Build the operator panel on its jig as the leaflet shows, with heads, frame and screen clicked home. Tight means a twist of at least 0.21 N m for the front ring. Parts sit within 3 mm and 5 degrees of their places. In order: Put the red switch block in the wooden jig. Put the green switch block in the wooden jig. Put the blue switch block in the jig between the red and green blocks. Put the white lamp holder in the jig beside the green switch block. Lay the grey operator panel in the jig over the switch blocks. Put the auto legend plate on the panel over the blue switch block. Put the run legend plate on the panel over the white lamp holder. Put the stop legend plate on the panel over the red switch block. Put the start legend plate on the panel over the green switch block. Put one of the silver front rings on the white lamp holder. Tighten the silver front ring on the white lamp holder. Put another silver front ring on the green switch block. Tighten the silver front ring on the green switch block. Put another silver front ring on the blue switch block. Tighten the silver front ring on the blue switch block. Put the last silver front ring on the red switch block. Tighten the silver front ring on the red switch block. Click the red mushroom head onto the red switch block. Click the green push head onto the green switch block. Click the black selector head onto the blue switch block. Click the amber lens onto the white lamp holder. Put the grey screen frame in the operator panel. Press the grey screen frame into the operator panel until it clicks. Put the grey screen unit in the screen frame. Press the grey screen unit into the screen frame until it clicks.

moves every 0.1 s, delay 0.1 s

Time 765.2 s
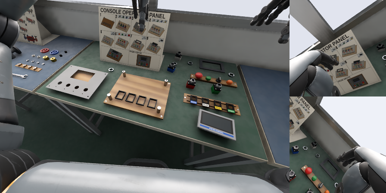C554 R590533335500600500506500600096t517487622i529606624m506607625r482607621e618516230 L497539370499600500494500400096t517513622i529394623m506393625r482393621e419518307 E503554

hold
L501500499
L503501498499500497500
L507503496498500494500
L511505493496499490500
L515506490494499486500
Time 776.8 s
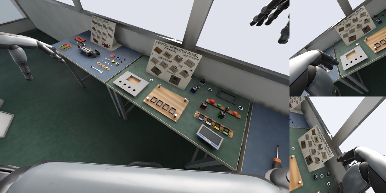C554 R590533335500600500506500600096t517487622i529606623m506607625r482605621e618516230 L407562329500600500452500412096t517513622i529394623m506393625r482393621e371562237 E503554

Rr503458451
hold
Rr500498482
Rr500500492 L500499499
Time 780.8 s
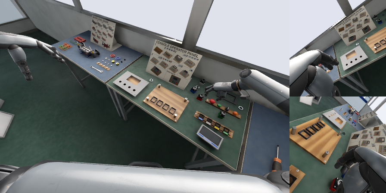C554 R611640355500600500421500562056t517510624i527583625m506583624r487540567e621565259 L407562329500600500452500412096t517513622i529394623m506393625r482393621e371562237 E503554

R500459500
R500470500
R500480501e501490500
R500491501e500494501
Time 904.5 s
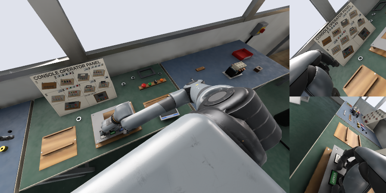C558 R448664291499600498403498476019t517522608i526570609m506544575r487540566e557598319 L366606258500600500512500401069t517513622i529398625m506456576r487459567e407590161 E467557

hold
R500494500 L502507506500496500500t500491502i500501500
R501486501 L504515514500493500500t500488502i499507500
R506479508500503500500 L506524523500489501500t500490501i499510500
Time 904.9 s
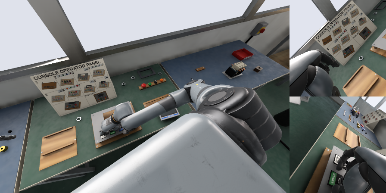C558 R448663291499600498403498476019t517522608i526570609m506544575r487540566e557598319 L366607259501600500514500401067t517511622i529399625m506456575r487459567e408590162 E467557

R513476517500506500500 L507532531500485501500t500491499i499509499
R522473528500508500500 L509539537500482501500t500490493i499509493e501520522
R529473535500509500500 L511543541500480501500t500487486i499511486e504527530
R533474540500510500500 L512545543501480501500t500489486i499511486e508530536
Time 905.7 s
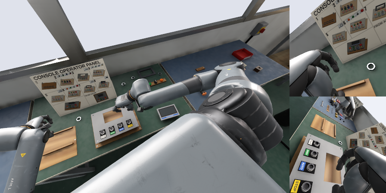C558 R469640318498600499400498502019t517522608i526570609m506544575r487540566e581576322 L374642293500600501565500424026t517483610i527424611m506456575r487459566e411608185 E467557

R535475543500511500500 L512545543501480502500m500500501
R535476542500511500500 L511540539500482501500t500497499i499506498m500500499
R536476542500511499500 L509535534500484501500t501491498i499511496m500500497r500500498
R538475539500511499500 L506526525501488501500t500499500i500499500m500500501r500499500
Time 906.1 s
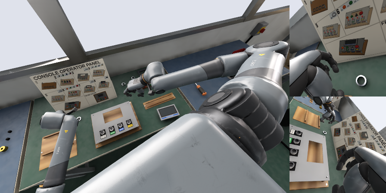C558 R485629336498600499402499519019t517522608i526570609m506544575r487540566e592554319 L379660310499600500583501445022t517481607i526428608m506456574r487460567e420616206 E467557

R540474536501511500500 L504517516501492501500m500500501r500500501
R543474532501511500500 L502509506r500500501
R545475528500511499500
R548475525500511499500 Lt500501500
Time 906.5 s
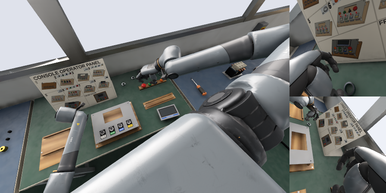C558 R503619352499600500406499535019t517522608i526570609m506544575r487540566e597530310 L381667316498600501588502453023t517481607i526426608m506456575r487460567e424617216 E467557

R549476522500511499500e498458469 L500500500
R546479517500510500500e500470470
R539483512500508500500
R530488507500506499500
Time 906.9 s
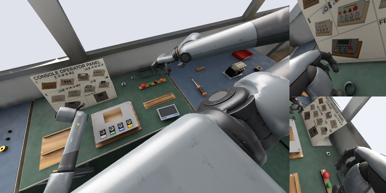C558 R521610360499600500412499548019t517522608i526570609m506544575r487540566e596512297 L381667316498600501588502453024t517481607i527426608m506456575r487460567e424617216 E467557

R520492504499504499500
R510496502
hold
hold
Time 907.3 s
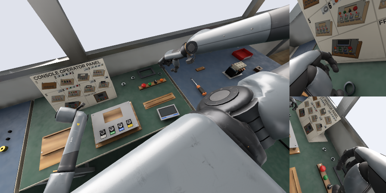C558 R531606362499600500415499553019t517522608i526570609m506544575r487540566e597509292 L381667316498600501588502453024t517481607i527426608m506456575r487460567e424617216 E467557

hold
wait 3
L500500499
hold
hold
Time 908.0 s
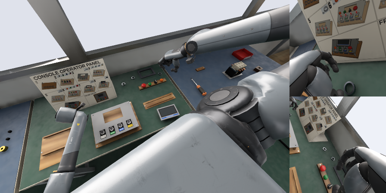C558 R531606362500600500415500553019t517522608i526570609m506544575r487540566e597509292 L381667316498600501588502453024t517481607i527426608m506456575r487460567e424617216 E467557

hold
L502508500500499500500
L503517500
L503522500
L502523500
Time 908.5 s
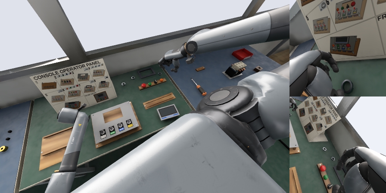C558 R531606362500600500415500553019t517522608i526570609m506544575r487540566e597509292 L381669316498600501589502454024t517481607i527426608m506456575r487460567e425617216 E467557

L501519500
L501513500
hold
L500504499i500500501
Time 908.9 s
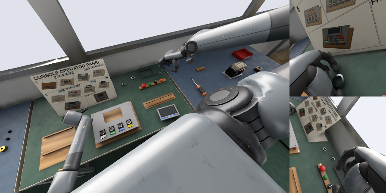C558 R531606362500600500415500553019t517522608i526570609m506544575r487540566e597509292 L382678316498600501589502454024t517481607i527426608m506456575r487460567e426618217 E467557

hold
hold
L500502499
L500500499t501498501i500502501
Lt500496501i499505501
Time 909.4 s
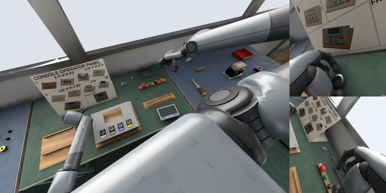C558 R531606362499600500415500553019t517522608i526570609m506544575r487540566e597509292 L382678317498600501589502454024t517481607i526426609m506456575r487460567e425618217 E467557

L500501499t500496500i500505500
Lt500497500i500505500
Lt500498500i500505500
Lt500498500i500505500
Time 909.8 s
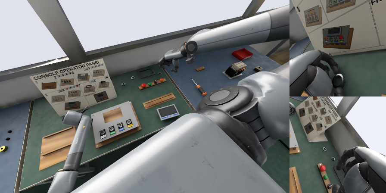C558 R531606362499600500415500553019t517522608i526570609m506544575r487540566e597509292 L382678316498600501589502454017t517477608i526431609m506456575r487460567e426618217 E467557

Lt500499500i500501500
Li500501499
Lt500498499i500503498m500500497r500500497
hold
Lt500497499i500505499m500500497r500500497
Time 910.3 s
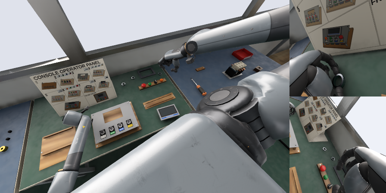C558 R531606362499600500415500553019t517522608i526570609m506544575r487540566e597509292 L382678316498600501589502454015t518476607i526434609m506456574r487460566e426618217 E467557

Lm500500497r500500497
Lm500500497r500500497
Lm500500497r500500497
hold
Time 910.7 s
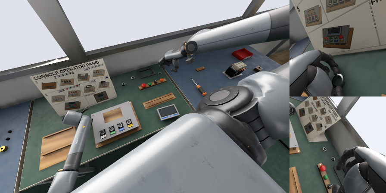C558 R531606362499600500415500553019t517522608i526570609m506544575r487540566e597509292 L382678316498600501589502454013t517475607i526434609m506456570r487460562e426618217 E467557

Lm500500497r500499498
hold
hold
L500497500m500499499r500499499
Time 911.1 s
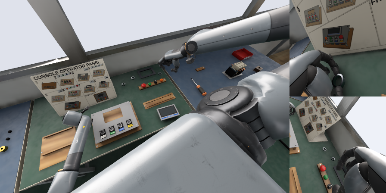C558 R531606362499600500415500553019t517522608i526570609m506544575r487540566e597509292 L382678316498600501589502454013t517475607i526434609m506456566r487459559e426618217 E467557

L500493500
L500491500
L501489499e496499497
L505485494500501500500
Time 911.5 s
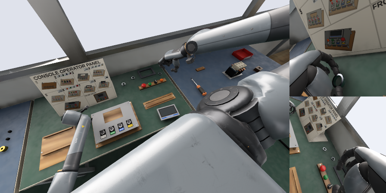C558 R531606362500600500415500553019t517522608i526570609m506544575r487540566e597509292 L382675316498600501589502454013t517475607i526434609m506455565r487458558e426618217 E467557

L510481487500504500500
L518482474500506500500
L527484464500507500500
L534486460500508500500
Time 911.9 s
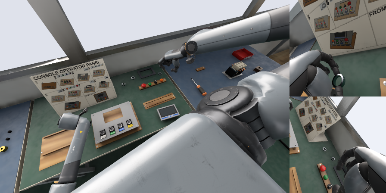C558 R531606362500600500415500553019t517522608i526570609m506544575r487540566e597509291 L387669310498600501586502450013t517475607i526434609m506455565r487458558e426618207 E467557

L540487460499509499500e513497452
L547488467499509499500e513495459
L553488477499509500500
L556489488499509500500
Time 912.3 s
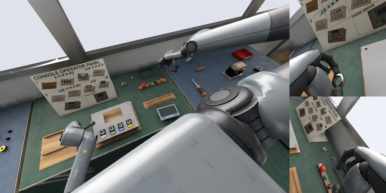C558 R531606362499600500415500553019t517522608i526570609m506544575r487540566e597509292 L406662293498600502578502438013t517475607i526434609m506455565r487458558e432618188 E467557

L555491496500509499500
L547495500500507499500
L538499501499506500500
L524505501500504500500
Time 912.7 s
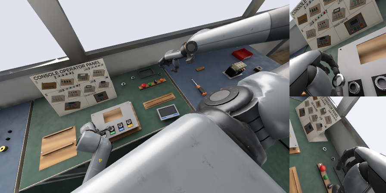C558 R531606362499600500415500553019t517522608i526570609m506544575r487540566e597509292 L428658290498600501571502429013t517475607i526434609m506455565r487458558e439617182 E467557

L513510500500503499500
L506508500
hold
hold
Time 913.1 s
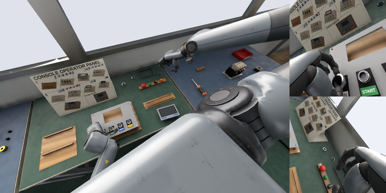C558 R531606362500600500415500553019t517522608i526570609m506544575r487540566e597509292 L434661290499600501568502426013t517475607i526434609m506455565r487458558e441617182 E467557

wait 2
L498499499
L497499499
L498501499e495499499
L500503500
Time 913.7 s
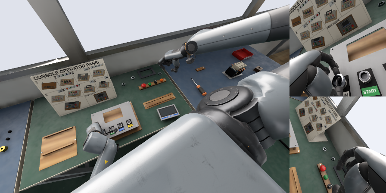C558 R531606362500600500415500553019t517522608i526570609m506544575r487540566e597509292 L433661290499600501568502427013t517475607i526434609m506455565r487458558e441617182 E467557

L500504500
L500504500
L500504500
L500503499
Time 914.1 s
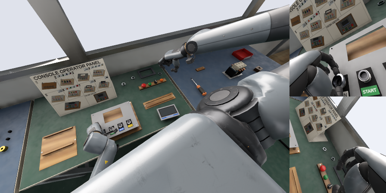C558 R531606362500600500415500553019t517522608i526570609m506544575r487540566e597509292 L433662290499600501568502426013t517475607i526434609m506455565r487458558e440617182 E467557

hold
hold
L500501500
hold
L500501500500504500500t501497499i500507497
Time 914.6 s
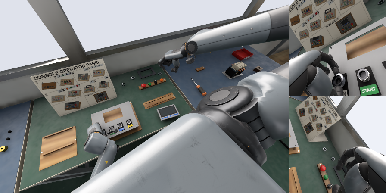C558 R531606362500600500415500553019t517522608i526570609m506544575r487540566e597509292 L433663290499600501568502426013t517475607i526434609m506455565r487458558e440617181 E467557

L499500501500523500500t501492497i499511494m500501501r500500501
L499500501500543500500t502485495i499516491e442480487
L498500502500552499500i499517491m500500499r500500499
L499499502500554499500t502484494i498518491r500499498
